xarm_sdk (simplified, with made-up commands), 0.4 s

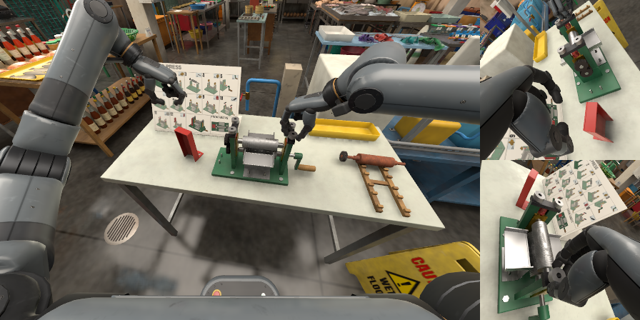R 498 -157 1009, 0 0 -100, 71 70 0, 19, tips 17 29 124, 25 65 124, 6 64 124, -14 43 56. L 610 229 1039, -1 0 -100, -12 99 0, 17, tips 17 -23 108, 26 -70 109, 6 -44 75, -13 -40 67. Base. Head 0 49. Camera 128 0 1312, 66 0 -75, 0 -100 0
right.set_servo_cartesian([497.9, -157.0, 1009.2, -179.7, 0.0, 134.4])
right.set_gripper_position(169)
right.move_thumb(17.2, 28.5, 123.5)
right.move_index(25.1, 64.6, 124.4)
right.move_middle(5.6, 63.7, 123.7)
right.move_ring(-13.6, 42.9, 56.3)
left.set_servo_cartesian([609.5, 228.9, 1038.8, -180.0, -0.3, -173.0])
left.set_gripper_position(149)
left.move_thumb(17.3, -23.4, 108.0)
left.move_index(26.0, -69.6, 109.0)
left.move_middle(5.6, -43.9, 74.5)
left.move_ring(-13.1, -40.2, 66.6)
base.move(0.0, 0.0, 0.0)
head.move(0.1, 48.8)

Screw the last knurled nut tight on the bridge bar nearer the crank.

right.set_servo_cartesian([497.4, -155.1, 1009.4, -179.7, 0.1, 156.7])
right.set_gripper_position(250)
right.move_thumb(17.5, 22.8, 123.6)
right.move_index(25.3, 70.3, 124.5)
right.move_middle(5.6, 69.0, 123.6)
right.move_ring(-13.6, 41.9, 58.3)
left.set_servo_cartesian([610.0, 228.8, 1038.6, -180.0, -0.4, -173.0])
left.set_gripper_position(146)
left.move_thumb(17.0, -23.7, 108.2)
left.move_index(26.6, -69.6, 109.0)
left.move_middle(5.6, -43.3, 74.4)
left.move_ring(-13.2, -40.2, 66.7)
